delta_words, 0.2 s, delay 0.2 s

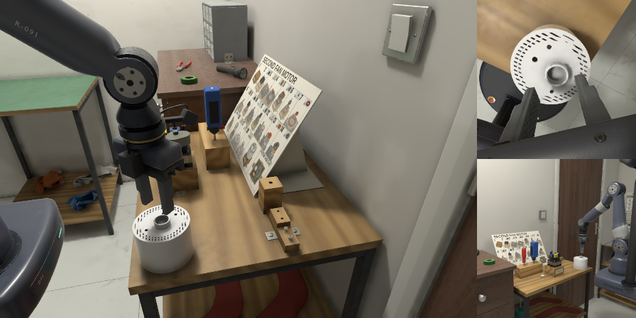R -148 333 431, 1 100 0, 85 0 -53, 42. Base. Camera 468, -1 50 87, 100 1 0

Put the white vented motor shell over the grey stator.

R right 1 down 1 away 1 tipaway 0 B500500500
